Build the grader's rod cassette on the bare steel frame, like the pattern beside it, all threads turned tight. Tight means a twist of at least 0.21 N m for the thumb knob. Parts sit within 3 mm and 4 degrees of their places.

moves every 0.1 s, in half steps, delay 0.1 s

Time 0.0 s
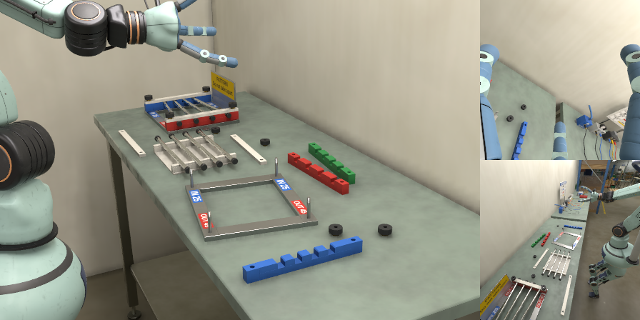C521 R486540534594507533533475409142t500418647i571541647m429541647e348510540

hold
R500494500
R500478500e500482500
R500460500e501462498
R504450502501500498500e501452498
R504452502e500456500
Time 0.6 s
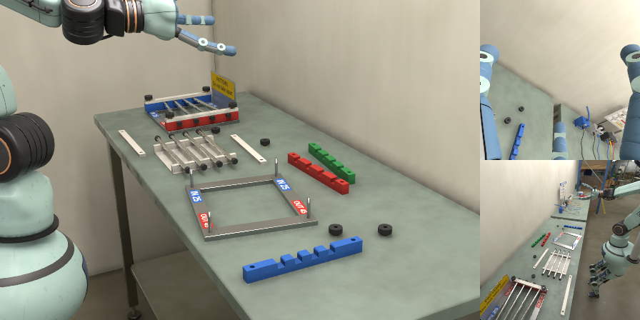C521 R486533533594506533533475409142t500418647i571541647m429541647e348506540

R500460500e500460500
R498474499499500502500e503462497
R500494500e503476499
hold
hold
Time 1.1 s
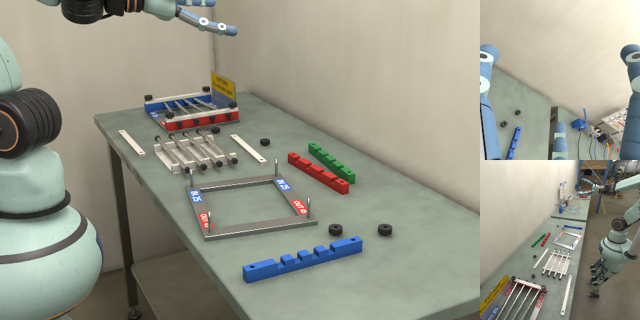C521 R487526534594507533533475409142t500418647i571541647m429541647e348496539

hold
R496496498
R506502501499500502500t500502500i499499500m501499500
R514518493494498508500t500507502i491495503m509495503
R515532485490496513500t500504500i496498500m504498500
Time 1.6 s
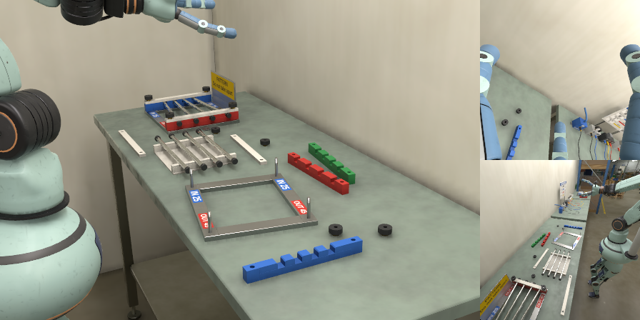C521 R486527533594508533534475409142t500420647i570540647m430540647e349496539

R513526486491498511500t500504501i495497502m505497502
R505512494t500515503i481489504m519489504
R500502500t500503501i495497501m505497501
Rt500513502i482490502m518489502
Rt500497498i505503498m495503498
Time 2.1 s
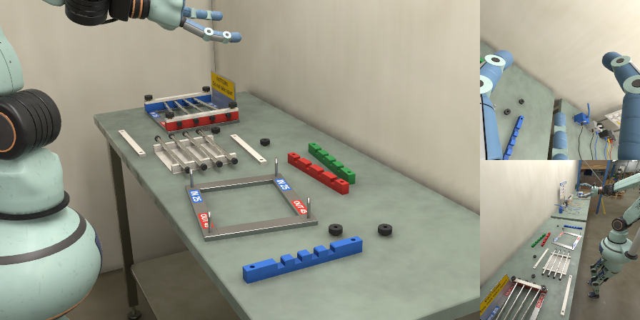C521 R488532531593516534537472411115t500431650i555532651m445532651e354494540

Rt500492497i512507496m488507496
R502498501t500496497i509505496m491505496
R512498512t500512498i498499497m502499497
R523498521t500517499
R519500515500498500500t500514499i492495499m508495499
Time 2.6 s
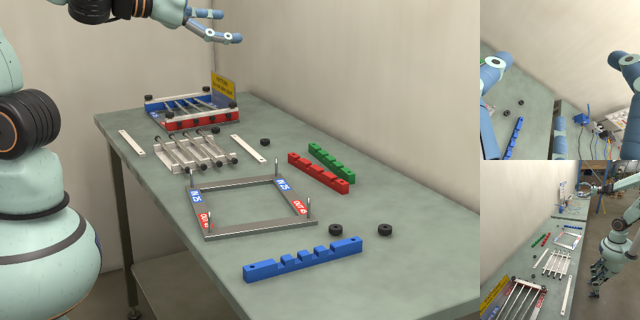C521 R490532533593516533537472411114t500437647i557533647m443533647e354494538

R506500505t500506500i491495500m509495500
Ri490494500m510494500
Rt500502500i490494500m510494500
Rt500504500i490494500m510494500
Rt500506500i490494500m510494500
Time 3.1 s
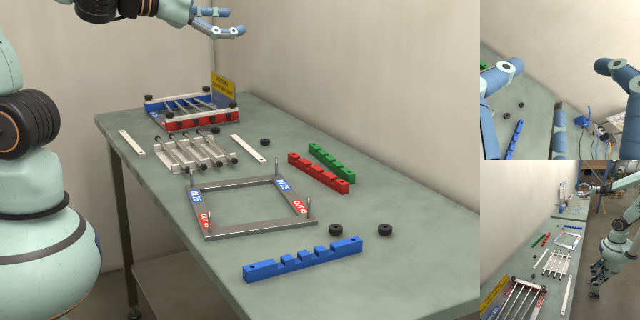C521 R492532534593516534537472412087t500447647i544525647m456525647e355493536

Rt500507500i490494500m510494500
Rt500511500i491495500m509495500
Rt500512500i495497500m505498500
Rt500501500
Rt500503499i492496498m508496498
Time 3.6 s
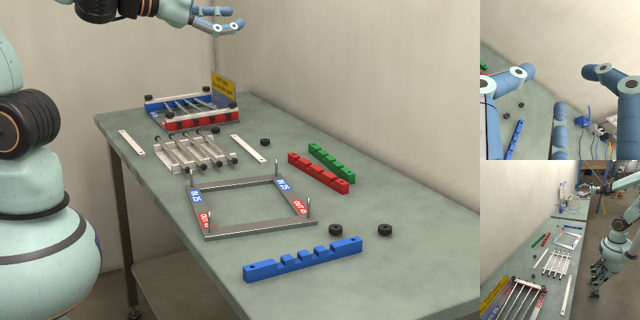C521 R492532534593516534537472412059t500461647i532518647m468519647e355493536

R499502506500498500500t500502500i499500500m501499500
R500506529499490502500t500507499i495497498m505497498
R499514556496480505500t500510498i491495497m509495497
R498530582491470511500t500501500i499499500m501499500
R498548598486460516500t500499501i505503502m495503502
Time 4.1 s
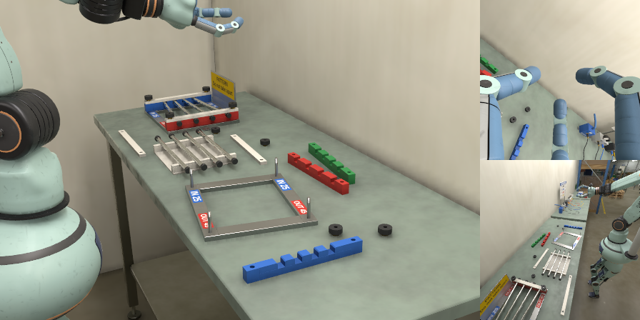C521 R491534543588519543547471416042t500468645i524514644m476514644e356492533

R507568588480456524500i507504502m493504502
R519584565474456530500
R534596531466458533500
R548600495463464534500
R561602457461472533500
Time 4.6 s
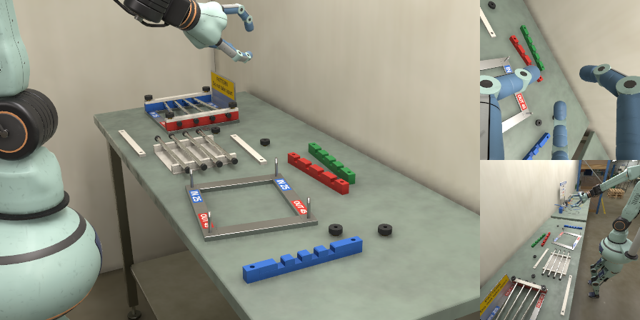C521 R495556560559551563581471449054t500465646i530517646m470518646e377487527

R568602430458478531500
R572604403453480532500
R573606381450484533500
R567606364449488532500
R556606359448490529500
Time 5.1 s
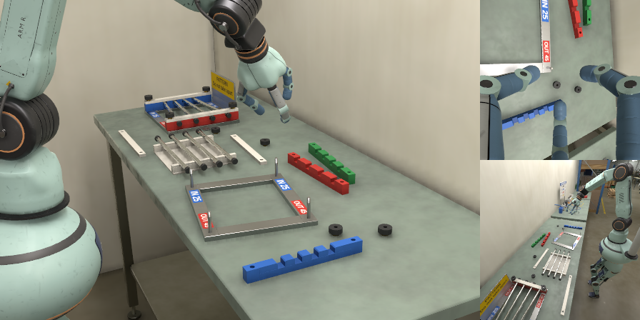C521 R513585536526587543596483476054t500465646i530518646m470518646e416492522

R545604369451492526500
R534604388457494523500
R527600416466494518500
R519596438475496513500
R512594457482496507500
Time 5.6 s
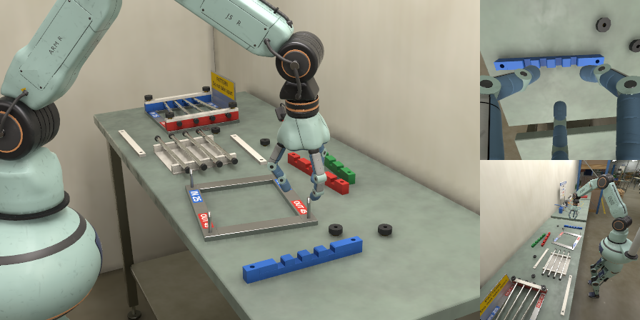C521 R523614505503600508599498487054t500465646i530518646m470518646e445508515

R507594475488496503500
R503580488491498500500
R498562495
R497532501
hold
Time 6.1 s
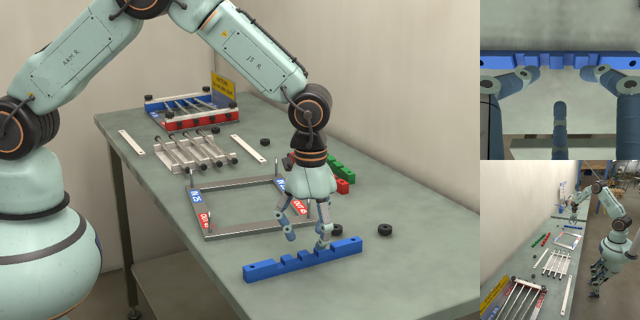C521 R524635499500600500599500489054t500465646i530518646m470518646e457519513

hold
R500500500
R499502502
R492514508
R487524514
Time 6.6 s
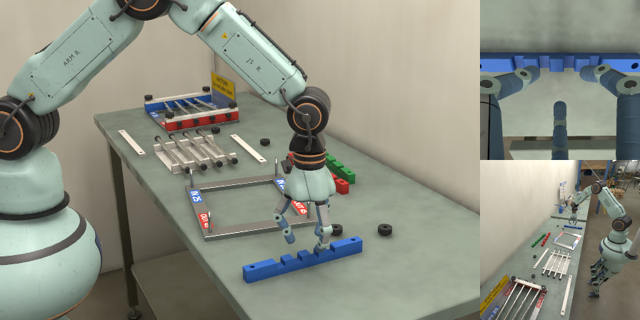C521 R524636500500600500599500489054t500465646i530518646m470518646e457519513

R487532518
R487536520
R490532517
R494526513t500505500i496498500m504498500
R498516505
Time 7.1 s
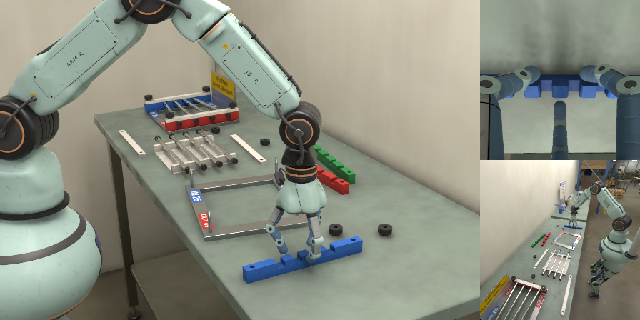C521 R521644504500600500599500489054t500465646i530518646m470518646e459521515

R499510502t500505500i496498500m504498500
R500506500t500505500i496498500m504497500
R500506500t500505500i496498500m504497500
R500506500t500505500i496497500m499500500
R500506500t500505500i496497500m498501500
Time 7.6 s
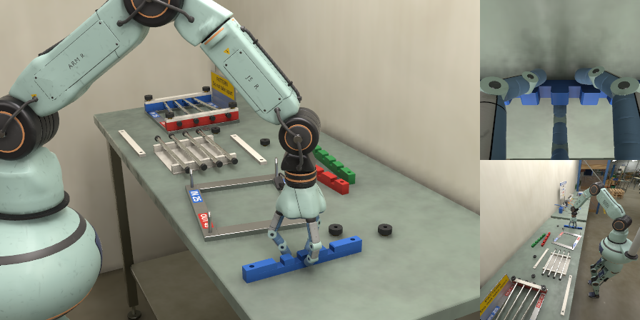C521 R520647505500600500599500489039t500474646i524514646m475514647e460522515

Rt500505500i496497500m498501500
Rt500505500i496498500
Rt500505500i496498500
Rt500505500i496498500
Rt500505500i496498500
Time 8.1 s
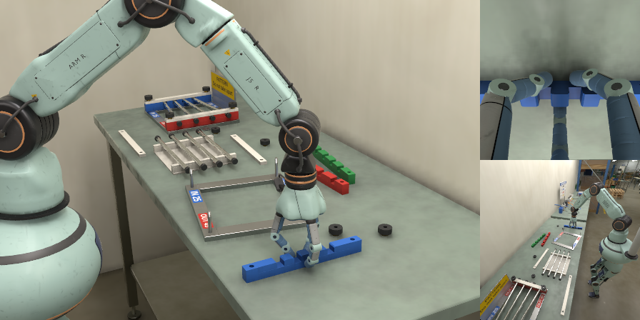C521 R520647505500600500599500489031t500482646i518511647m474515647e460523515

Rt500505500i496498500
Rt500505500i496498500
Rt500505500i496497500
Rt500505500i496497500
Rt500505500i496497500
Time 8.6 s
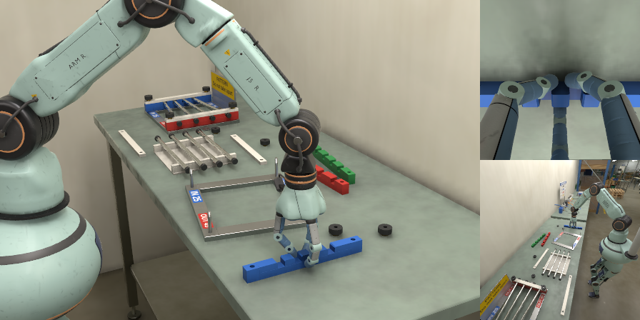C521 R520647505500600500599500489021t500489647i513507647m474515647e460523515

Rt500505500i495498500
Rt500505500i495498500
Rt500500499i495497500
Rt500499499i495497499
Rt500505498i495497497m505497499
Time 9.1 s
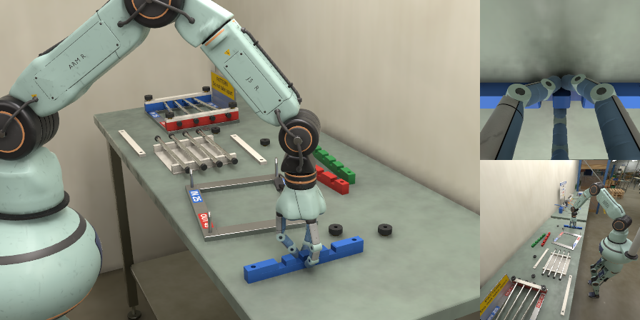C521 R520647505500600500599500489015t500493647i507505648m473516647e460523515

Rt500510496i491495494m510494497
Rt500514493i487492490m515491494
hold
R500494500t500508496i492494494m509494497
R500468500
R499438506
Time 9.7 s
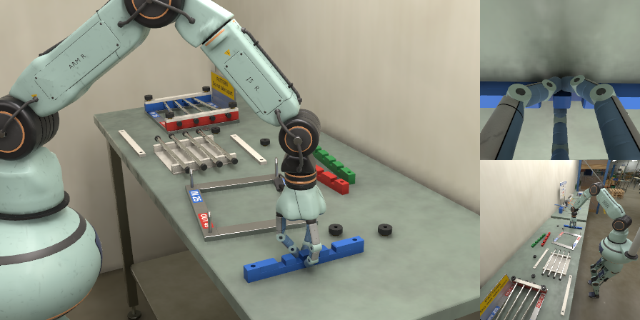C521 R520647505500600500599500489012t500495646i506505646m475515646e460523515

R495412522500502500500
R488404541t500509495i490493493m510494495
R476422573499504502500t500510494i489492492m512493495
R466450601501506503500t500511494i488492492m513492495
R459476617502506501500m513492495
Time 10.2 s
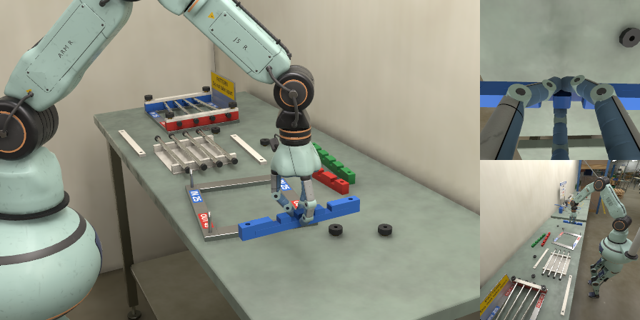C521 R518626514500600500599500487012t500495646i506505646m475515646e449511521

R458492624500506500500
R457500625500506500500
R458500628502506501500
R459500626502506501500
R459500626502508501500
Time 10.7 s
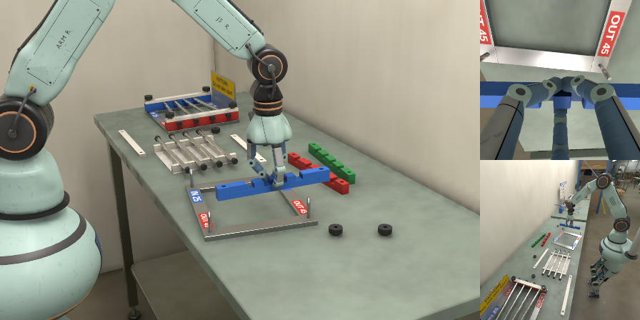C521 R506623547500600499598500482011t500495646i506505646m475515646e441505535

R459500626502508501500
R458500628502506501500
R459500626502506501500
R460500624503506499500
R460502618503506499500
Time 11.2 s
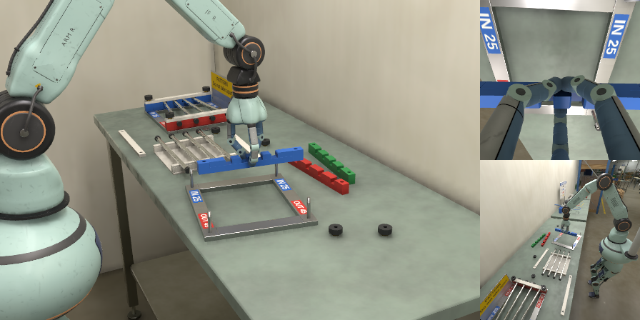C521 R494623581500600499597500475011t500495646i506505646m475515646e436505549

R466506605502506501500
R478522569
R489532535
R498522510
R499506502
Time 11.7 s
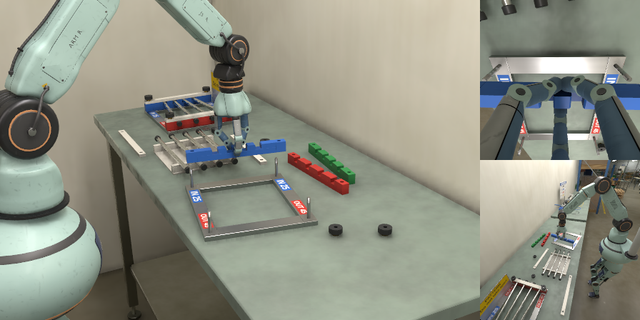C521 R487628603500600499596500472011t500495646i506505646m475515646e435510560

hold
hold
R495508496500498500500
R488516492499496502500
R492520494
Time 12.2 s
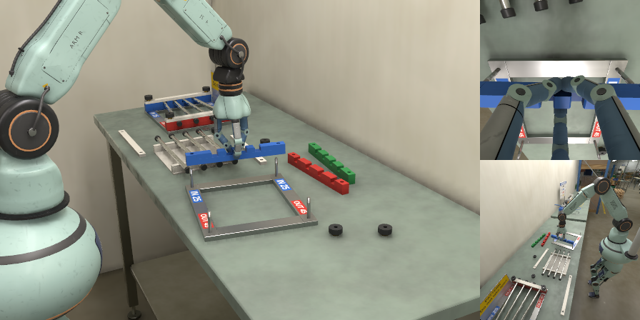C521 R486629603500600500596500472011t500495646i506505646m475515646e436510561

R496520498
hold
R500502500
hold
hold
R500506500498500499500
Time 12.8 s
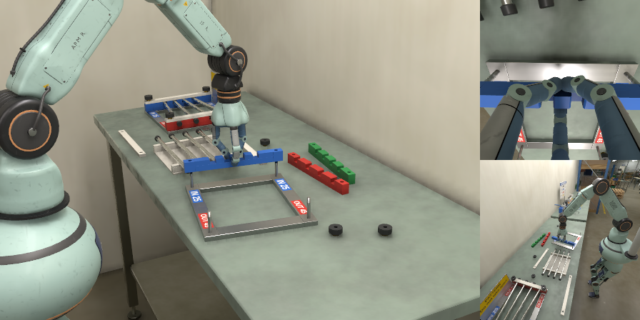C521 R485633603499600500596501473011t500495646i506505646m475515646e437512562

R500512500
R500514500
R500514500
hold
R500502500
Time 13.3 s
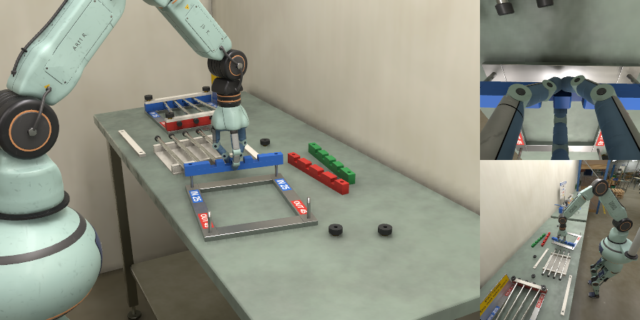C521 R485636602499600499596500473011t500495646i506505646m475515646e438513563

hold
hold
R500516500
R500532500
R499538502
R499534502
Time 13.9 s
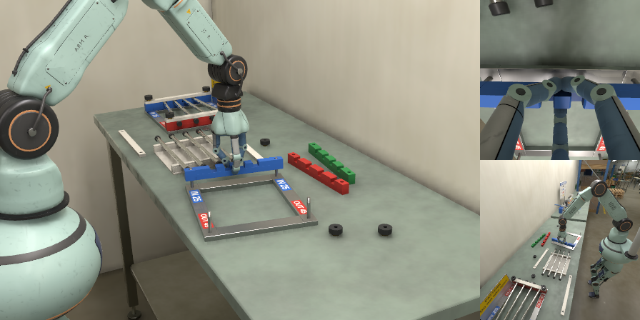C521 R485640602499600499596500473011t500495646i506505646m475515646e439515564

R500520500
hold
hold
hold
Rt500507495i491493493m511493495
Rt500492499i504501498m505497498
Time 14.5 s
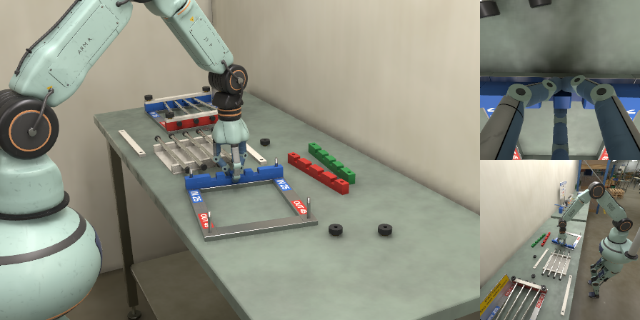C521 R485644603499600499596500473011t500495646i506505646m475515646e441518565

Rt500479501i519510501m497501500
R500500500t500475501i524513501m494503501
Rt500476501i521512502m494503501
Rt500487500i511506501
Rt500495500i504502500
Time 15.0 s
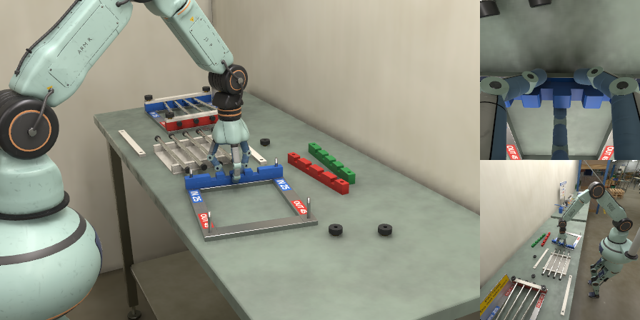C521 R485644603499600499596500473047t500470647i527515647m471517647e441518565

hold
R500488500503500499500
R500464500
R498448499510500487500
R496446500524500471500
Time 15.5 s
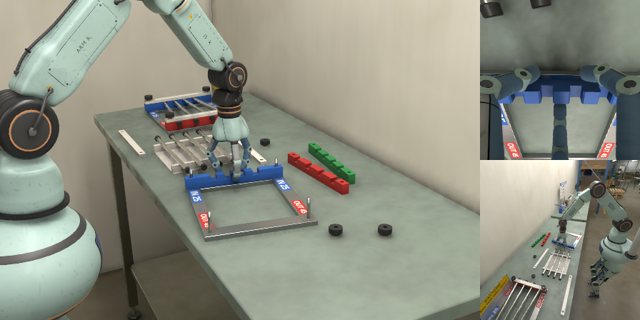C521 R485641603500600500596500473054t500465647i530517647m469518647e439515564

R492454499532498462500
R492464499532498462500
R496476500524500471500
R500488500
R502498501503500497500
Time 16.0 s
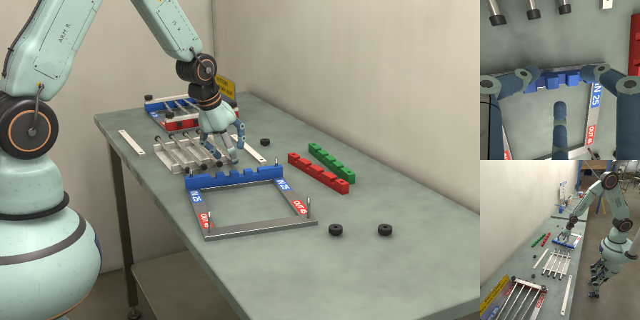C521 R484630603528593524593479471054t500465647i530517647m469518647e427502554

hold
hold
hold
B502498498
B507491491
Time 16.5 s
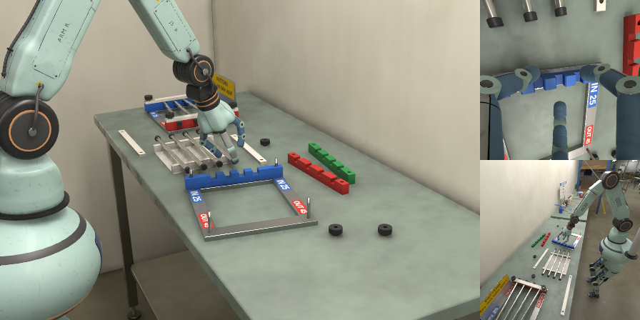C521 R485629603530592525593478471054t500465647i530517647m469518647e427502554

B514482482
B520476475
B521474474
B519476477
B513483483
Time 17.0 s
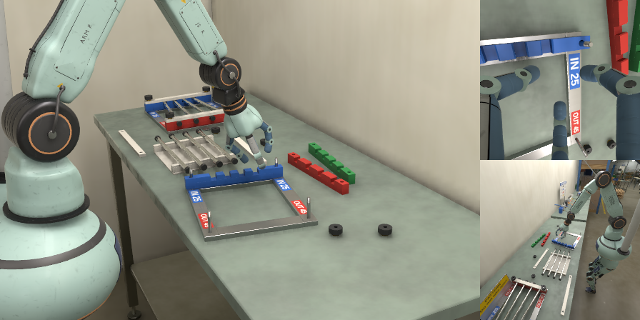C521 R504630590531592523591478464054t500465647i530517647m469518647e440502547

hold
hold
hold
hold
hold
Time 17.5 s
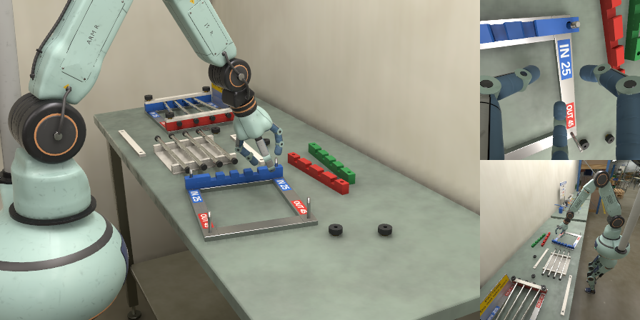C521 R507629587532592522590478462054t500465647i530517647m469518647e446502543

hold
hold
hold
R514500509490480499500
R532500519479458499500
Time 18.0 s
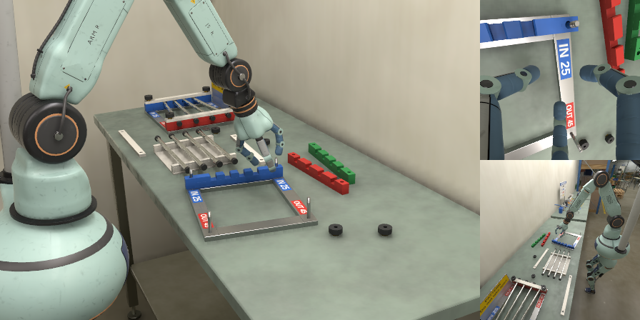C521 R508629587532592522590478464054t500465647i530517647m469518647e446502543

R542500527474444502500
R545500530472434501500
R545500530474432502500
R547500530473430504500
R546500532475428504500
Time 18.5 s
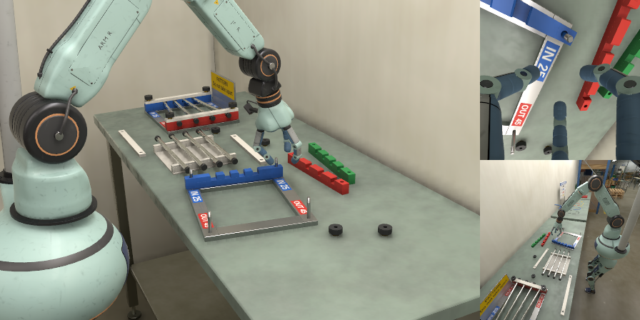C521 R519629594520597514594477524054t500465647i530517647m469518647e453509548

R546500532479430506500
R547500530481430506500
R547500530483428507500
R547502530485426506500
R547502530489428507500
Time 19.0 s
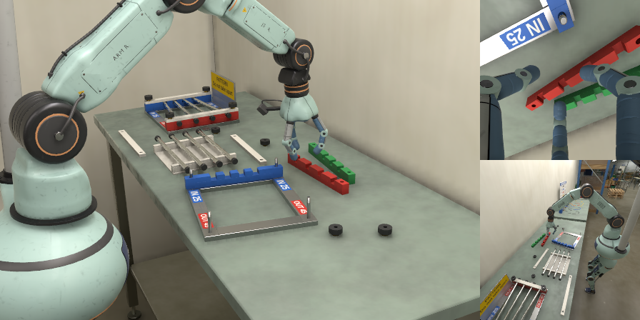C521 R531629603507600505558492581054t500465647i530517647m469518647e464522556

R547504530491430508500
R543508529492434506500
R529520520495452503500
R515530511497474501500
R507522504500490500500
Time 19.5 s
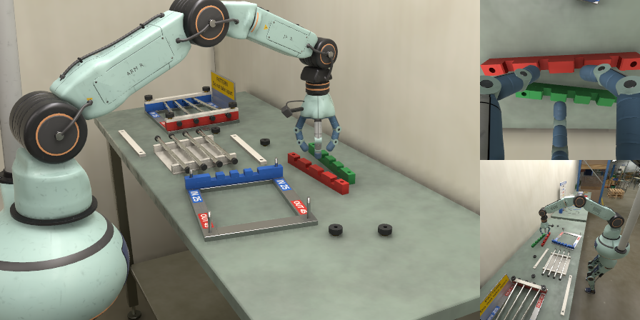C521 R541633610500600500507500600054t500465647i530517647m469518647e473541562

R502508501
hold
hold
R492522497500500500500
R483544494
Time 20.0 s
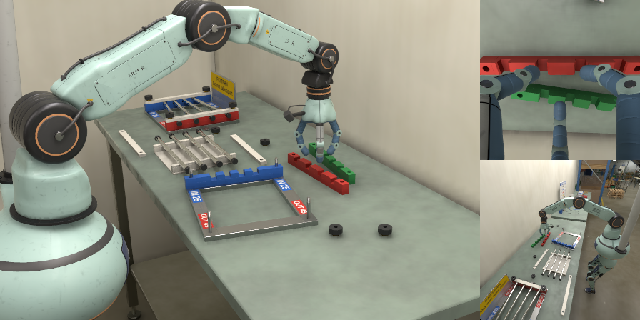C521 R541635610500600500505500600054t500465647i530517647m469518647e474543563

R479550493
R481542494t500505500i495498500m505497500
R487528494
R497514497t500505500i496498500
R500506500t500505500i496497500m505497500
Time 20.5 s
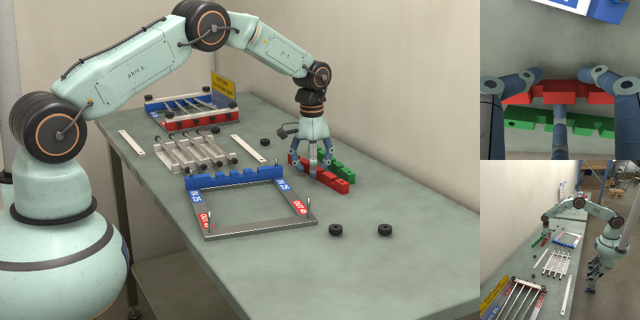C521 R537646608500600500504500600046t500469647i527516647m473516647e474543564

R500506500t500505500i496497500m501500500
R500506500t500505500i496497500
R500506500t500505500i495498500m499501500
R500504500t500505500i495498500
Rt500505500i495498500m499500500
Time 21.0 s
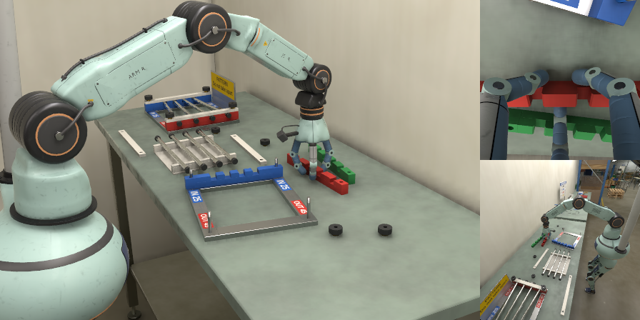C521 R537647608500600500505500600035t500477647i521512647m474515647e474544564

Rt500505500i496497500
Rt500505500i496497500
Rt500505500i496497500
Rt500505500i495497500
Rt500505500i495497500
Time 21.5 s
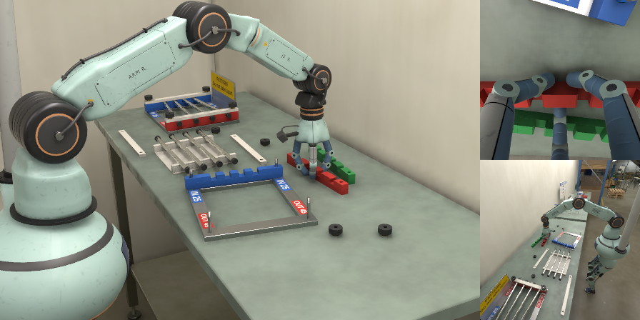C521 R537647608500600500505500600026t500485647i515508647m474515647e474544564

Rt500505500i495497500
Rt500505500i495497500
Rt500505500i495497500
Rt500506500i495497500
Rt500501499i498499499m502499499
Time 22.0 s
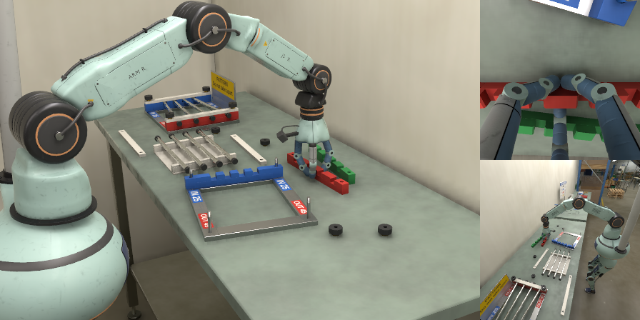C521 R537647608500600500505500600016t500492647i508504647m473515647e474544564

Rt500504497i494497496m507496498
Ri494496495m508495497
Rt500505497i493496495
Rt500506497i492496495m509495497
Rt500507497i491495495m510495497
